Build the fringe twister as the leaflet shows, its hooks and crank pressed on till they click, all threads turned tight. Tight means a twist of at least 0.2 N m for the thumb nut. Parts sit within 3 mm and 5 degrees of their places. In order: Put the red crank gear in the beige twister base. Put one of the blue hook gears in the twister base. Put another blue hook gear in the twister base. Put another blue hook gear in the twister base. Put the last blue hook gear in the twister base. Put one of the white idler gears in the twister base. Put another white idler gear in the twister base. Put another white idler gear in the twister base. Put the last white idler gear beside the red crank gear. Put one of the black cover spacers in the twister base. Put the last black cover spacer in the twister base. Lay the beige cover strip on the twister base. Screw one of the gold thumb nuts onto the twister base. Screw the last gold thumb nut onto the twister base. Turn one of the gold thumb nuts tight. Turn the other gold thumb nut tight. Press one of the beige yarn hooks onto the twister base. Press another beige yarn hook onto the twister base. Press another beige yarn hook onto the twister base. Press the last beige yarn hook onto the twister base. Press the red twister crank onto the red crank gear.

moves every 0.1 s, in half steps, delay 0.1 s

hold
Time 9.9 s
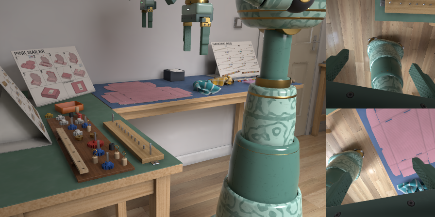C516 R480505636500600500470500595110e548431651 L524519465501600499471501596110e593479471

Le501500490
Le502500473
Le502500463
R502498499
hold
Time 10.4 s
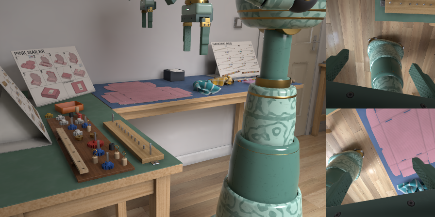C516 R480505636500600500470500595110e548431650 L523519465501600499471501596110e594479466

hold
hold
B501500501
B505500503
B509501505
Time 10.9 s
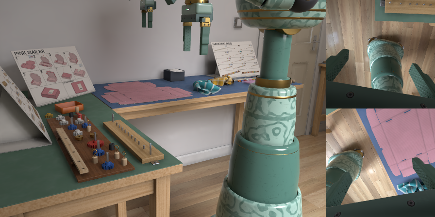C516 R480505636500600500470500595110e548431650 L523519465501600499471501596110e593479465

L499500498 B513502507
B517502509
B521502512
B525502514
B528502515
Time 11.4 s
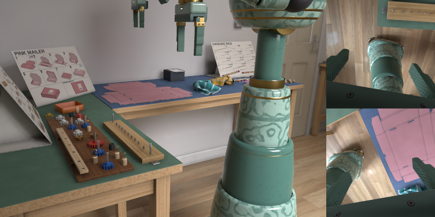C516 R469505628500600500467500594110e538431646 L518519459501600499467501595110e589479462

B530503516
B531503517
B532503518
B533503518
B532504518
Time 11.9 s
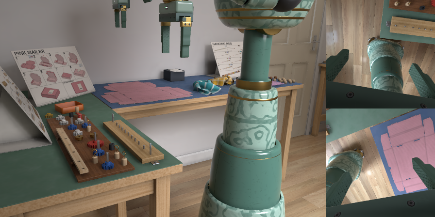C516 R448505614500600500461500592110e517431636 L507519447501600499462501592110e578479455

B532504517
B530503516
B528502515
B525502514
B522502512
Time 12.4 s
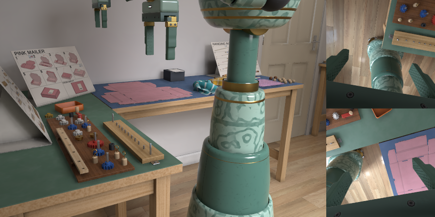C516 R429505598501600500456500590110e496431623 L498519435501600500456501590110e568479447

B518502510
B515502508
B511501506
B506500504
hold
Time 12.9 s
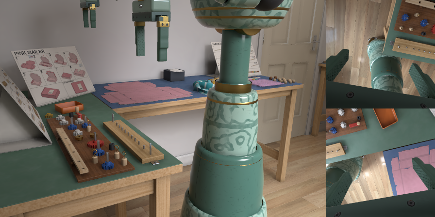C516 R419505589501600500453500588110e484431616 L493520429501600500454501589110e562479442

hold
hold
hold
hold
hold
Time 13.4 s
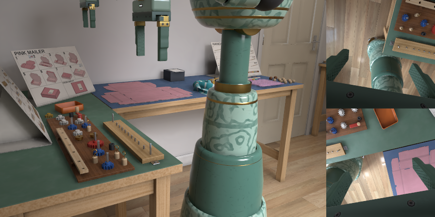C516 R419505589500600500453500588110e483431616 L494519429501600500454501589110e562479442

hold
hold
hold
hold
hold
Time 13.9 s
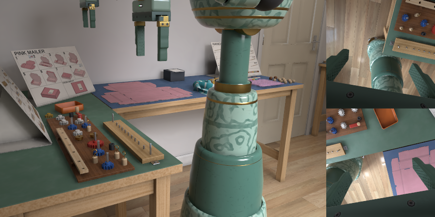C516 R419505589500600500453500588110e483431616 L494519429501600500454501589110e562479442

R500498500 L500498500
Re500504504 Le495514510
Re500508507 Le490526518
Re501512509 Le488530522
Re500510507 Le487526520
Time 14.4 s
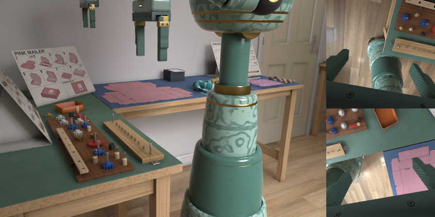C516 R419505589500600500453500588110e483432616 L494519429501600500454501589110e561482444

L500500500e489520516
R502500499 Le495510510
hold
hold
hold
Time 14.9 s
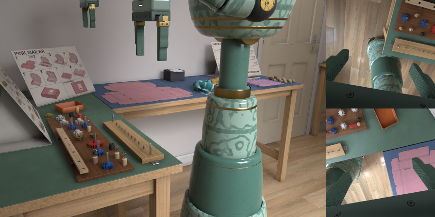C516 R419505589500600500453500588110e483433618 L493519429501600500454501589110e559486448

hold
R500502500 L502504499
R500510500e498508501 L502512499e500512500
R500520500e498516501 L501520502e499524503
R502530499e498524501 L501530502e498534504
R500538500e498532501 L500538500e500538500
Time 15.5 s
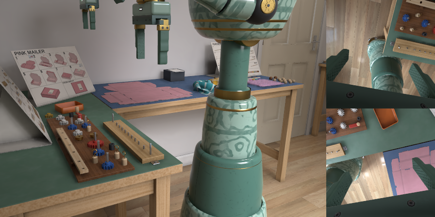C516 R419507589500600500453500588110e483435618 L494522429501600500454501589110e559488447

R500548500e497540499 L502548499e501544494
R502554499e499546498 L500554500e504546491
R502552499e499544498 L500552500e503546493
R502546499e498540501 L500544500e502544499
R501542502e498538501 L502542499e500544500
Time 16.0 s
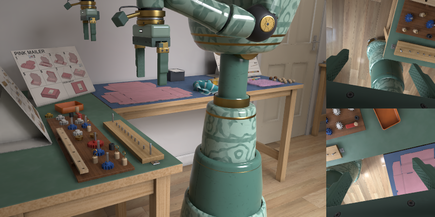C516 R419518589501600500453500588110e483445617 L494533429501600499454501589110e560499446

R500542500e498538501 L500542500e500544500
R500540500e498538501 L500542500e498544501
R500540500e498538501 L500542500e499544503
R500540500e498538501 L502542499e499544503
R500542500e497538499 L502542499e500544500
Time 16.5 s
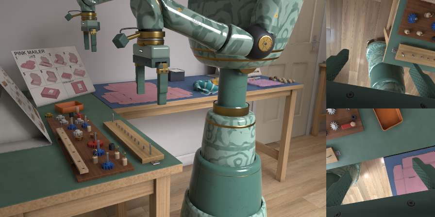C516 R419531589501600500453500588110e482455618 L494546429501600500454501589110e560511446

R502542499e498538501 L500542500e498544501
R502544499e498538501 L500544500e498544501
R500542500e498536501 L500542500e498544501
R500542500e497538499 L501542502e500544496
R501540502e498536501 L501540502e500544496
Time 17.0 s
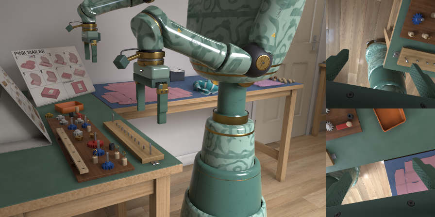C516 R419542589501600500453500588110e482465618 L494557429501600500454501589110e560522446

R501540502e497534502 L502542499e500544493
R500540500e496534500 L502542499e500544496
R502542499e496536500 L502542499e497544499
R502542499e496536500 L500542500e497544502
R500542500e496534500 L500542500e497544502
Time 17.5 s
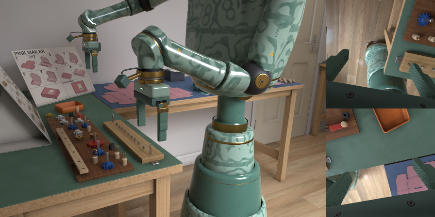C516 R419553589501600500453500588110e481475618 L494568429501600499454501589110e560534445

R500542500e494532499 L500542500e498544501
R500540500e496532500 L500540500e498544501
R500538500e496530500 L500540500e497544502
R500534500e496526500 L500536500e494544509
R500526500e495520503 L502528499e491542515
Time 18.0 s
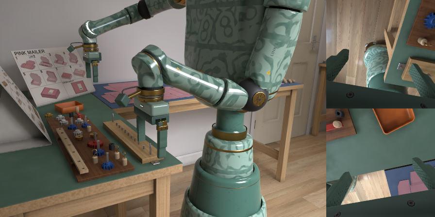C516 R419564589501600500453500588110e480483618 L494579429501600500454501589110e560546446

R502518499e497512502 L501516502e493528511
L500506500e498512504
hold
hold
hold
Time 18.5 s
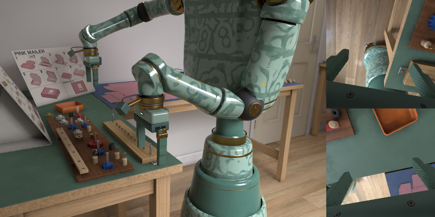C516 R419568589501600500453500588110e479486618 L493583429501600500454501589110e558552448

hold
Le507502474
Le514502439
Le518498413
Le516490402
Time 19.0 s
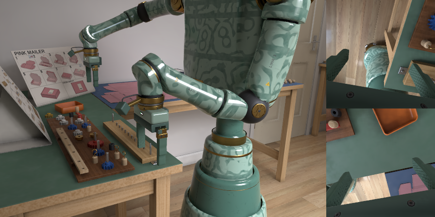C516 R419569589501600500453501588110e479486618 L493583429501600499454501589110e560552442

L501500502e512480395
L501500502e506470394
Le501462397
Le495454403
Le490448409
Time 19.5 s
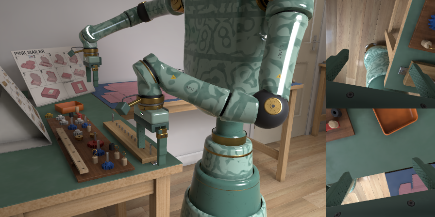C516 R419568589501600500453500588110e479486618 L493583429501600499453502589110e561546416

Le486444419
R501500497500500500460 L502492499e483442428
R502500492500500500460 L503470498e483448444
R505502485500498500460 L511446491
R505502482500498500460 L527432476
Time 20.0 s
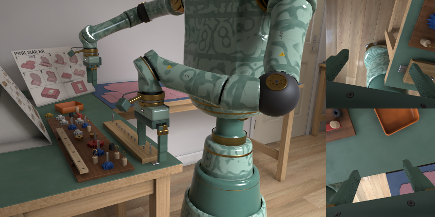C516 R419569588501600500453501588068e479486618 L494579428501600499453501588110e557532397

R509502473500500500460 L544438458
R514504451500498500487 L558454439
R521508425501496502500 L569472430
R525510406501496502500 L574482427e592466463
R528512395500496500500 L571484429e592466470
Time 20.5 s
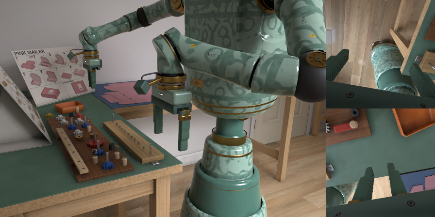C516 R423570575500600500451500587026e478491617 L507567415500600499453501588110e568522384

R527512393500494500500 L560486438500500500500
R528514392500494500500 L547488451500500500500
R528514392500494500500 L529494472
R528512392500494500500 L513498487
R527512390500494500500
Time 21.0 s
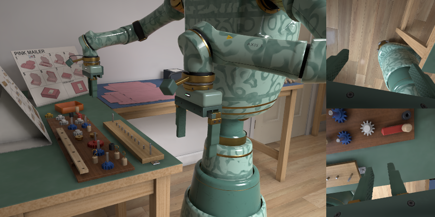C516 R429573547500600500447500585026e473507606 L519564402500600500453500588110e587513378

R527512390
R527512393500496500500
R527512393498494501500
R528512392498494501500
R530512391500494500500e490538409
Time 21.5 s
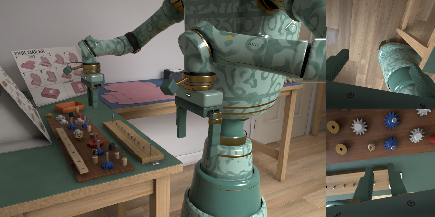C516 R436577518500600500443500582026e466520587 L519564402500600500453500588110e587513378

R528512392500494500500
R528512392499494498500
R527512393498494501500 L503500501
R527516400498496501500
R522524422498496501500
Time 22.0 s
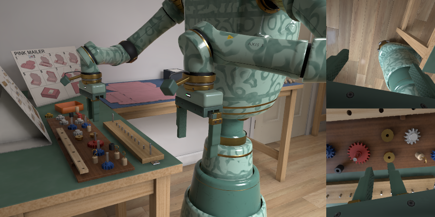C516 R443580490500600501439500579026e463527561 L519564402500600500453500588110e587513378

R516524450
R507514477
hold
hold
hold
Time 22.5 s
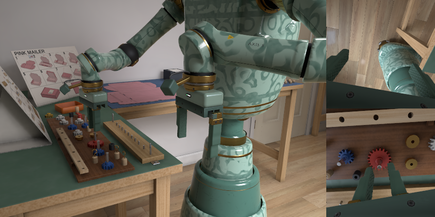C516 R445584480500600500438500578026e465529550 L520564402500600500453500588110e587513378

hold
R502518499500512500500
R503534498500522500500
R503542498500518500500
R502538499500510500500
R500524500
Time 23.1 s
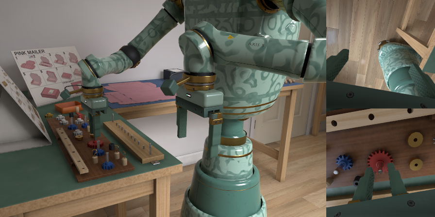C516 R446590480500600500446500584026e467531549 L520564402500600500453500588110e587513378

hold
hold
hold
hold
R501500502500500500474
hold
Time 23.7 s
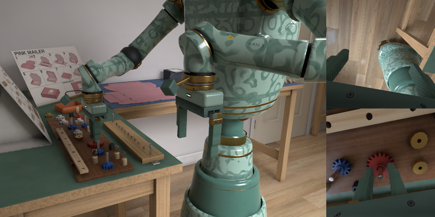C516 R446593480500600500448500585026e468532549 L520564402500600500453500588110e587513378

hold
hold
R502494499
R506472498
R514450496500498500500
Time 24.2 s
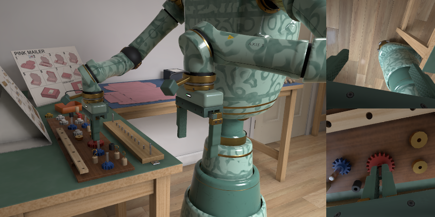C516 R446592480500600500448500585007e468532549 L520564402500600500453500588110e587513378

R547452489500496500500 L500498500
R584466480500492500500
R606484473500490500500e523520483
R610494472502490499500e529524475
R613502473502492499500
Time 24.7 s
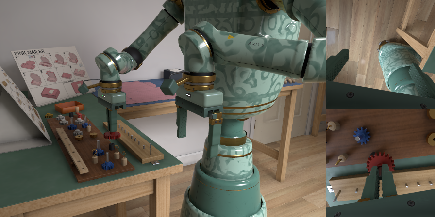C516 R464583475500600500443500582007e469533548 L519564402500600500453500588110e587513378

R609504474500492500500
R590512478500492500500
R566518484
R537516491499496498500
R515506498499498498500
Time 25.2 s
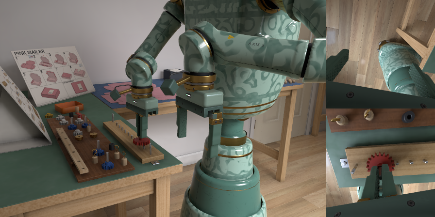C516 R486586470500600500438500579007e476538541 L519564402500600500453500588110e587513378

hold
R498498501
hold
hold
R500502500
R500506500
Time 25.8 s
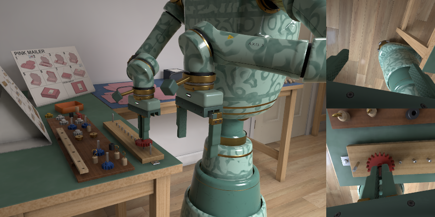C516 R487586469500600500438500578007e477539541 L519564402500600500453500588110e587513378

R500512500
R498514501
R501516502
R498516501
R498510501
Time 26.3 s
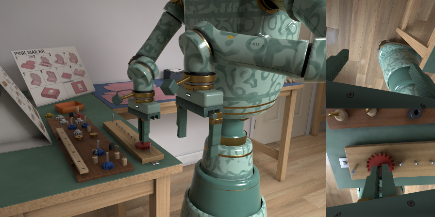C516 R487589469500600500438500578007e478539541 L520564402500600500453500588110e587513378

hold
hold
R500500500501500502519
hold
hold
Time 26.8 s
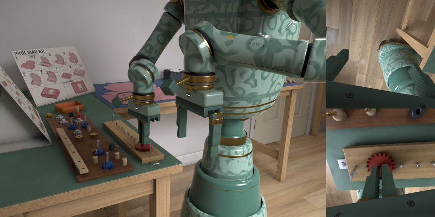C516 R487590469500600500438500578011e478540541 L519564402500600500453500588110e587513378

hold
R500486500
R497462499
R479442497500502500500
R451434491
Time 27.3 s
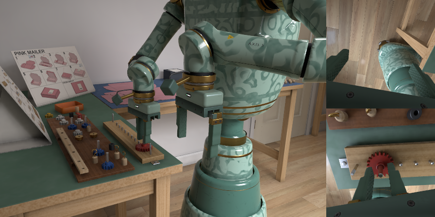C516 R486587469500600500438500578026e477539541 L519564402500600500453500588110e587513378

R424448484
R406474479500502500500e475474483
R399494479e485480481
R396504478500502500500e488480477
R410516481
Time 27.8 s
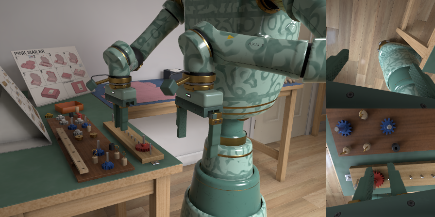C516 R467578465500600500439500579026e470532537 L519564402500600500453500588110e587513378

R436536489
R465538494
R487522499
R498506501498500501500
hold
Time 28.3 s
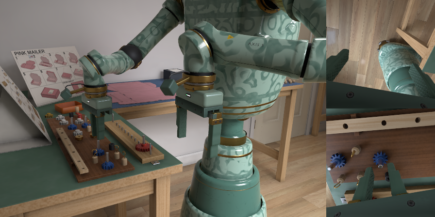C516 R452584462500600500439500580026e469529533 L519564402500600500453500588110e587513378

R500500500
R502510499
R500528500500502500500
R500540500
R500540500
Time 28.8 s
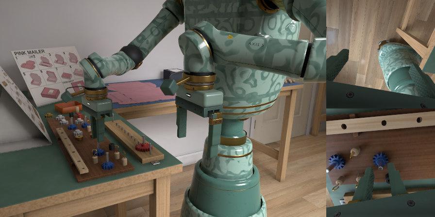C516 R452587463500600500440500580026e470530533 L519564402500600500453500588110e587513378

R500528500
R501514502
hold
hold
hold
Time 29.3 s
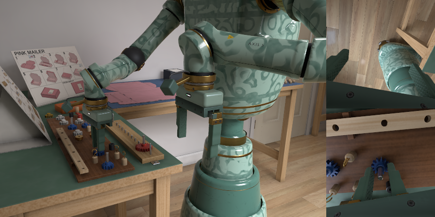C516 R452593463500600500440500580026e472532532 L519564402500600500453500588110e587513378

hold
R500498500500500500474
hold
hold
hold
R501496502
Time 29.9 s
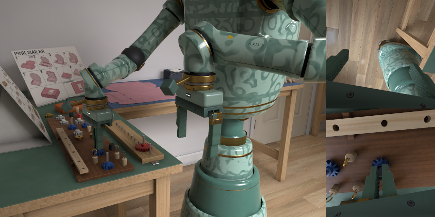C516 R452593462500600500440500580007e471532532 L519564402500600500453500588110e587513378

R503478501
R509460506500498500500
R528454525500494500500
R550460544500488500500
R565478558502486499500
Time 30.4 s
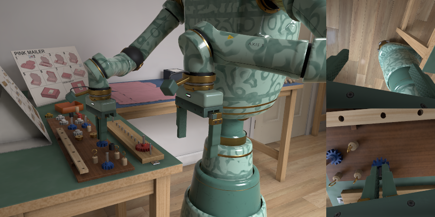C516 R456585466500600499438500578007e470532536 L519564402500600500453500588110e587513378

R572494565502484499500
R576502568502484499500
R574504564502484499500
R559514552502486499500
R542520537502490499500
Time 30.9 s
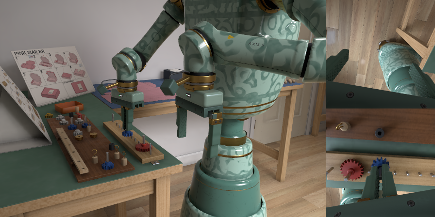C516 R474584481499600499427500569007e472536553 L519564402500600500453500588110e587513378

R522516519
R509506506
hold
hold
R501504502
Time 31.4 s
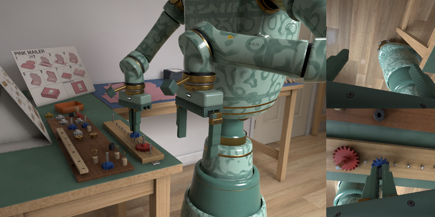C516 R478586485500600500425500567007e474538557 L519564402500600500453500588110e587513378

R501508502499498498500
R501510502
R500512500
R500516500
R501518502
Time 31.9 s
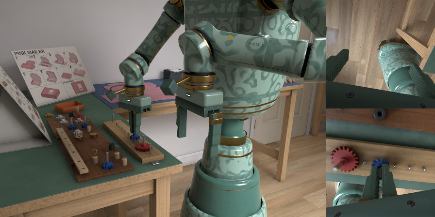C516 R478589485501600499425501566007e475538558 L519564402500600500453500588110e587513378

R501510502
hold
hold
R501500502502500499519
hold
hold
